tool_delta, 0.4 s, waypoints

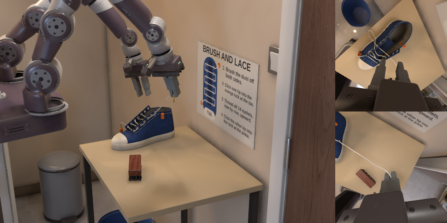R 19 475 1465, 28 94 20, 86 -15 -48, 2. L -98 573 1767, 24 97 -3, 88 -23 -41, 26. Base. Camera 782, 0 35 94, 100 1 0

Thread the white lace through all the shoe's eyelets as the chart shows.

R458578415470498534498 L509496481520487560500 B500500500
